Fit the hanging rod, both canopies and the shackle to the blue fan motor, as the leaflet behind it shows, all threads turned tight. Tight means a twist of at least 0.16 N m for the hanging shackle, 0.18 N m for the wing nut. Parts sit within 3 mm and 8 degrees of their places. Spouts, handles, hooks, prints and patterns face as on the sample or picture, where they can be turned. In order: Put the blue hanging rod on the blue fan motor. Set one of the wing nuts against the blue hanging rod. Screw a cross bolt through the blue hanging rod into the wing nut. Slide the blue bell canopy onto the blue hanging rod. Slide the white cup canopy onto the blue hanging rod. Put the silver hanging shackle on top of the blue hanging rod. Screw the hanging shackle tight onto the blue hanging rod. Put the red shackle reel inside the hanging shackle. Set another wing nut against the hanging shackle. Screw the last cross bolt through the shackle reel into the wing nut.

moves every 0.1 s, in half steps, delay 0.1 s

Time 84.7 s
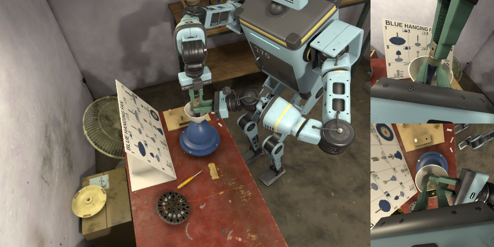C548 R493677437501600500597499525020e495632513 L491685437403520511511500599021e605679384

hold
R500504500500472500516
R500504498500440500500
R500502498500412502500
R500498500500396502500
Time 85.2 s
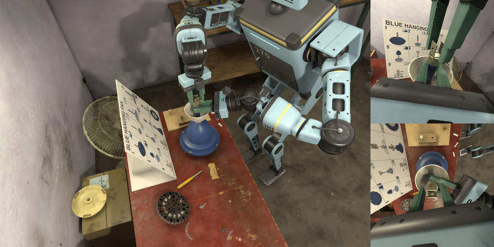C548 R493678436501600500586499551036e495633513 L491685437403520511511500599021e605679384

R500498502500388500500
R500500500500388500500
R500500500500388500500
R500500500500386502500
R500500500500386502500
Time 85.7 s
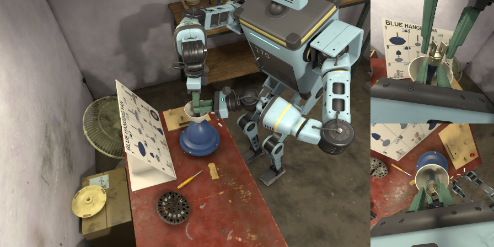C548 R493677437501600499490501599036e494635513 L491685437403520511511500599021e605679384

R500500500500386502500
R500500500500386500500
R500500500500388500500
R500500500500388502500
R500500500500386502500
